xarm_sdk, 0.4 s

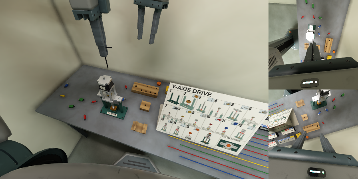R 618 33 1190, -5 4 -100, 57 82 0, 60. L 456 178 1200, 0 1 -100, 100 5 0, 3. Base. Head 9 50. Camera 132 13 1397, 63 10 -77, 15 -99 0
right.set_servo_cartesian([618.4, 33.0, 1189.9, 179.9, -3.9, 145.0])
right.set_gripper_position(399)
left.set_servo_cartesian([456.3, 177.8, 1200.0, -179.8, -0.4, 92.7])
left.set_gripper_position(21)
base.move(0.0, 0.0, 0.0)
head.move(8.7, 50.0)

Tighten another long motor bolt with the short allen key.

right.set_servo_cartesian([624.7, 31.9, 1187.0, 180.0, -0.4, 145.2])
left.set_servo_cartesian([455.5, 172.1, 1145.9, -179.8, -0.2, 110.9])
left.set_gripper_position(3)
base.move(0.0, 0.1, 0.0)
head.move(8.7, 49.8)
